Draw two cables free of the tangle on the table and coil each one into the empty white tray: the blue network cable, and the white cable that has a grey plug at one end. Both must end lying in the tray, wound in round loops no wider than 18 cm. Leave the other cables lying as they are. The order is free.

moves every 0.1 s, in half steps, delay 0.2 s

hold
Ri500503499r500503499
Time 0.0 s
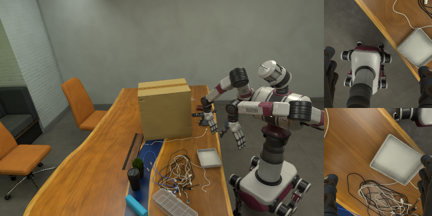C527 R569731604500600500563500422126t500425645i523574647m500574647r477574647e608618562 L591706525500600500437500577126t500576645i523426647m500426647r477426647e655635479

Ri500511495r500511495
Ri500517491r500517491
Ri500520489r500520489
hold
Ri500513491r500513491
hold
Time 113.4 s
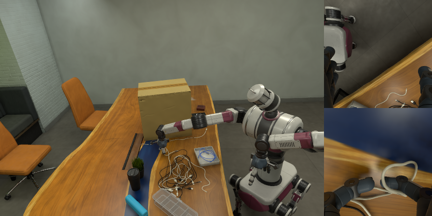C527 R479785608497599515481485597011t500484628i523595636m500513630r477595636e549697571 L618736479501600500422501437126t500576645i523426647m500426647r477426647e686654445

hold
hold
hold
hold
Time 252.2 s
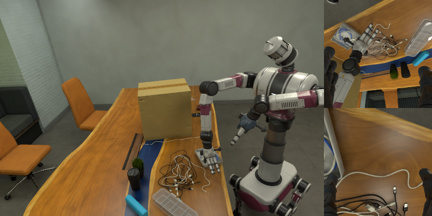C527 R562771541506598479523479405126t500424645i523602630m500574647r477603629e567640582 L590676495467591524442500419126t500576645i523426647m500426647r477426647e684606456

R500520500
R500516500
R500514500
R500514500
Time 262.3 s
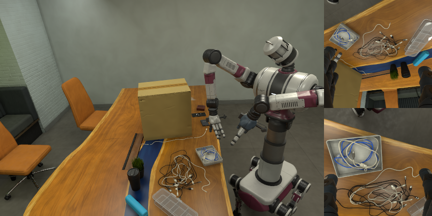C527 R579728579505597478522478405126t500424645i523602630m500574647r477603629e577593607 L591676495467591524442500419126t500576645i523426647m500426647r477426647e684606456

hold
hold
hold
hold
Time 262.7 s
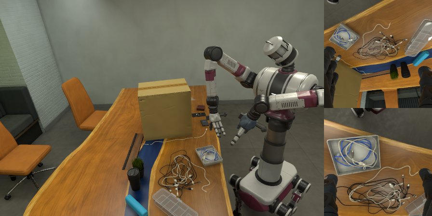C527 R579725578505597478522478405126t500424645i523602630m500574647r477603629e578590609 L590676495467591524442500419126t500576645i523426647m500426647r477426647e684606456

hold
hold
hold
hold
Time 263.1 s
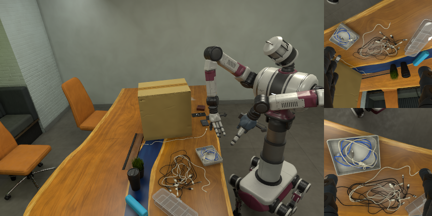C527 R579725578505597478522478405126t500424645i523602630m500574647r477603629e578590609 L590676495467591524442500419126t500576645i523426647m500426647r477426647e684606456

hold
hold
hold
hold
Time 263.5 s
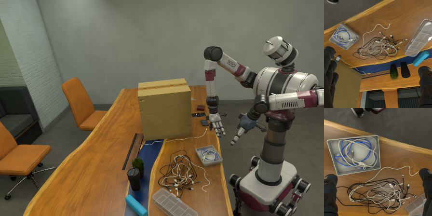C527 R579725578505597478522478405126t500424645i523602630m500574647r477603629e578590609 L590676495467591524442500419126t500576645i523426647m500426647r477426647e684606456

done
